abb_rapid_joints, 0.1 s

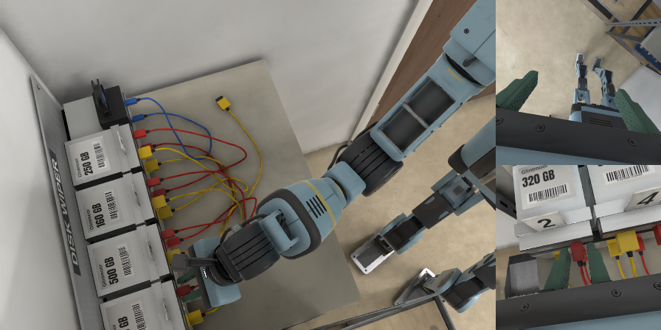R joints 41 2 1 82 -12 -81 19, 618 -319 120, 55 -23 -80, -38 -92 1, 24. L joints 111 50 -74 129 114 -104 83, 293 199 384, 0 0 -100, 0 -100 0, 110. Torso joints 519. Camera 599 -167 1030, -23 -27 -93, -75 66 0
T_ROB_R: MoveAbsJ [40.9,1.7,1.2,81.6,-11.9,-81.0,18.8], vmax, fine, tool0;
T_ROB_R: g_MoveTo 24.4;
T_ROB_L: MoveAbsJ [110.9,50.2,-74.3,128.7,114.2,-104.1,82.9], vmax, fine, tool0;
T_ROB_L: g_MoveTo 110.0;
Set_torso [519.2];

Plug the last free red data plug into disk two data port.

T_ROB_R: MoveAbsJ [40.9,1.7,1.2,81.7,-11.9,-81.1,18.8], vmax, fine, tool0;
T_ROB_R: g_MoveTo 24.7;
